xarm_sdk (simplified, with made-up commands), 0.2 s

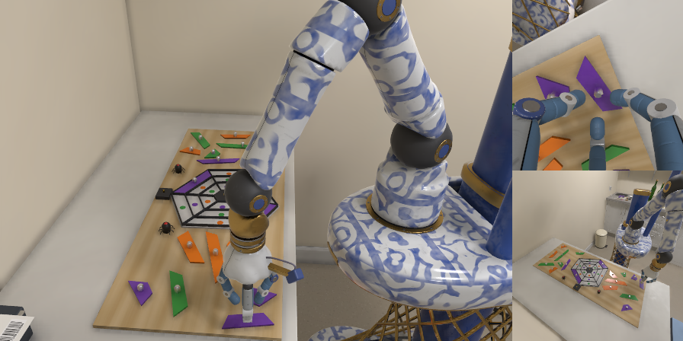R 423 121 61, 0 -1 -100, 94 35 0, 33, tips 0 -24 146, 21 12 147, -21 12 147. Base. Camera 521 655 675, -17 -84 -51, -98 19 2
arm.set_servo_cartesian([423.5, 120.7, 60.7, -179.8, 0.5, 110.7])
arm.set_gripper_position(195)
arm.move_thumb(0.0, -24.1, 146.5)
arm.move_index(21.1, 12.2, 146.9)
arm.move_middle(-21.3, 12.0, 147.0)
base.move(0.0, 0.0, 0.0)

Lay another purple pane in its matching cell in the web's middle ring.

arm.set_servo_cartesian([424.2, 121.4, 54.4, -179.8, 0.4, 110.8])
arm.set_gripper_position(158)
arm.move_thumb(0.0, -19.1, 146.5)
arm.move_index(16.1, 9.2, 146.9)
arm.move_middle(-16.2, 9.0, 147.0)
